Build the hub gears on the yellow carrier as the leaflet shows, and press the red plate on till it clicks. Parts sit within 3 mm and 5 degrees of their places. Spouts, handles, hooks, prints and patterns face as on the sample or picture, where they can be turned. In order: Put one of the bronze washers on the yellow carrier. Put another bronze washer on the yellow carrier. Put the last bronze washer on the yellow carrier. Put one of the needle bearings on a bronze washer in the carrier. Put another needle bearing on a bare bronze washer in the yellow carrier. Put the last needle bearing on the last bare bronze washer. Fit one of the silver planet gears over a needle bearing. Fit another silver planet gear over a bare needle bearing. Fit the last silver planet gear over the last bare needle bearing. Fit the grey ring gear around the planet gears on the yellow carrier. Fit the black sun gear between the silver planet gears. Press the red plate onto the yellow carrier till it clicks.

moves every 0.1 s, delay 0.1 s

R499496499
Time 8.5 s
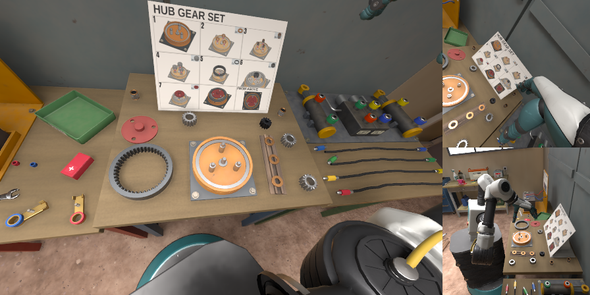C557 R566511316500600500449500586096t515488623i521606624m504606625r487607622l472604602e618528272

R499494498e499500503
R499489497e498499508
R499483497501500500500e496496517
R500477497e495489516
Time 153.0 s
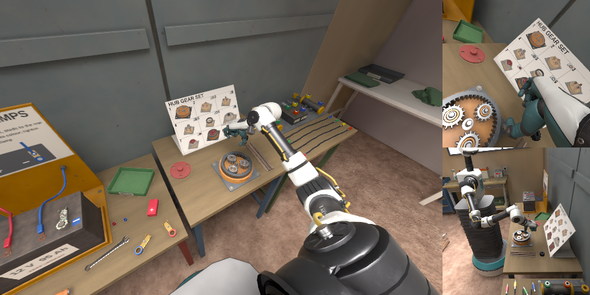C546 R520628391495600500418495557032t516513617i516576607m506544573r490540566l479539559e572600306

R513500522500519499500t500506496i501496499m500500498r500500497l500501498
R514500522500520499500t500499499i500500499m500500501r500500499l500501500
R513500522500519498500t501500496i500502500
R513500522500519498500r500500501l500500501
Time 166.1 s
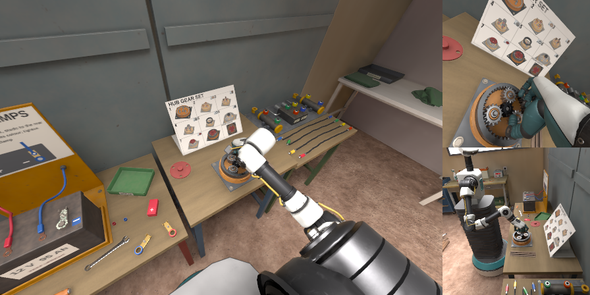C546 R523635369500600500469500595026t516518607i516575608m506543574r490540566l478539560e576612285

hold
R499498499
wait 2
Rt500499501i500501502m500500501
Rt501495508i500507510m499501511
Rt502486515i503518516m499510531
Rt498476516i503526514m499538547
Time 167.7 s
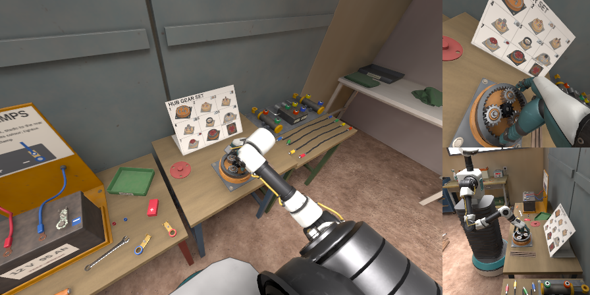C546 R522635370500600500469500595096t515488623i524606624m507606625r490540566l478539560e575613285

R481480499501492500500t500513500m500488500
R468484498501487500500t500509499i500491499m500488500
R459491498500483500500t500511500i500488500m500488500
R454496498500481500500t500512500i500488500m500488500
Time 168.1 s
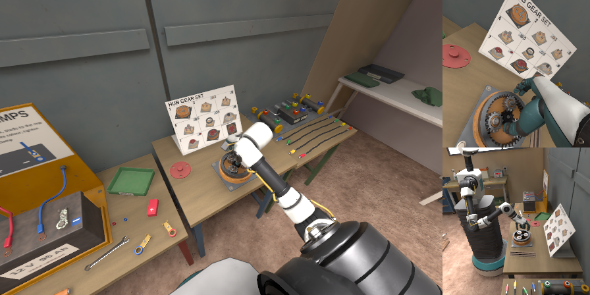C546 R515629369500600500459500591067t515506624i524588625m506589625r490540566l478539560e567615288

R454500498500481500500t500505500i500495500m500495500
R455501498500481500500t500503500i500496500m500495500
R455501498500481500500t500498500i500499500m500499500
R454500497500481500500t500507499i500495500m500495499r500500499l501500499
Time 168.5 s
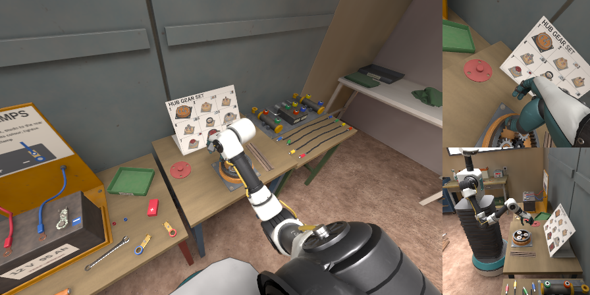C546 R497629369500600500437500577048t515515624i524578625m506579625r490540566l478539560e545621290

R454500497500481500500t500501500i500499500m500499500r500501500l501500500
R455500497501481500500t501511499i500495500m500494499r500500499l500500499
R455501497501481500500t500499500i500501500m500500501r500500501l500500501
R455502497500481501500m500501500
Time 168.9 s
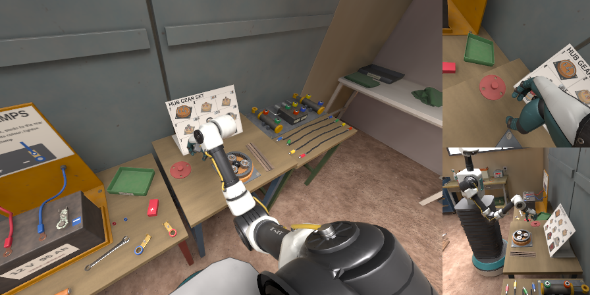C546 R478630368501600500418500557040t515519624i524574625m506575625r490540565l479539559e525619292

R458509498500483501500
R463519498500485500500m500501500
R474524498500489500500
R487523498l500500499
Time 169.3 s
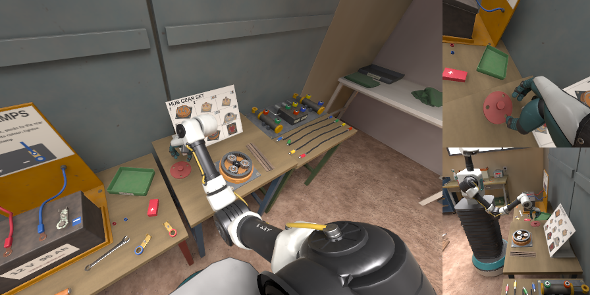C546 R463633368500600500407500537042t515518624i524575625m506576625r490540566l479539560e512615294

R497516499
R500507499501500500500
hold
hold
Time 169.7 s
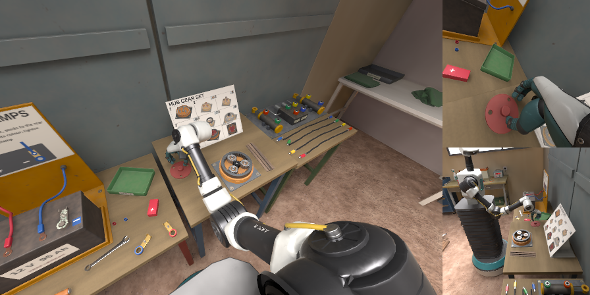C546 R458642368500600500405500530042t515518624i524575625m506575625r490540566l478539559e510615293

R500503498t500504500i500495500m500495500
R501509497
R502514497t500504500i500495500m500495500
R501515498500500501500t500504500i500495500m500495500
